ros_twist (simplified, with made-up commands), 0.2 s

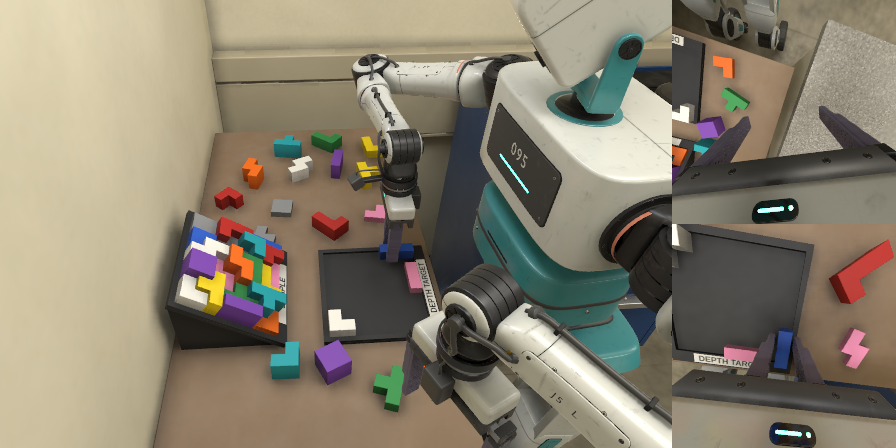R 276 -159 26, 0 0 -100, -10 -99 0, 34. L 329 282 138, 0 0 -100, -34 94 0, 128. Base. Camera 526 560 778, -13 -73 -67, -99 17 1

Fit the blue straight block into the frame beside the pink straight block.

right_twist: {linear: {x: 0.001, y: 0.000, z: 0.006}, angular: {x: 0.00, y: 0.00, z: 0.00}}
right_gripper: {position: 0.036}
left_twist: {linear: {x: 0.000, y: 0.000, z: 0.000}, angular: {x: 0.00, y: 0.00, z: 0.00}}
left_gripper: {position: 0.128}
cmd_vel: {linear: {x: 0.000, y: 0.000}, angular: {z: 0.00}}
